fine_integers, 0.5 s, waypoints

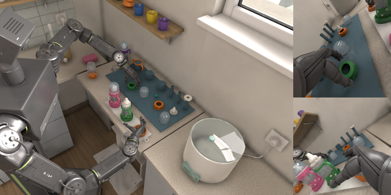R 456 170 72, -48 87 -14, 88 48 0, 81, tips 13 -9 104, 18 88 105, 3 87 105, -10 88 102, -23 86 87. L 418 495 43, 0 0 -100, -94 34 0, 69, tips 13 2 105, 20 -80 106, 6 -80 106, -9 -34 55, -18 -33 50. Base. Camera 516 -572 1028, 0 70 -72, 100 5 5
45631,16954,7227,-9057,-15294,-7839,8060,1256,-867,10384,1772,8756,10478,295,8749,10474,-1040,8805,10211,-2340,8633,8664,41811,49493,4323,18040,-25708,-15,6891,1269,160,10457,1953,-7996,10552,557,-7985,10559,-858,-3375,5546,-1832,-3276,4979,0,0,0

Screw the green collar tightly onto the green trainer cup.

41512,24467,7170,-9064,-15287,-7833,8060,1272,-923,10344,1767,8771,10455,299,8764,10473,-1036,8819,10208,-2376,8621,8674,41823,49653,2274,18044,-25702,-30,6887,1275,152,10460,1964,-7963,10553,553,-7942,10557,-858,-3364,5502,-1818,-3294,4964,-3,-3,-3
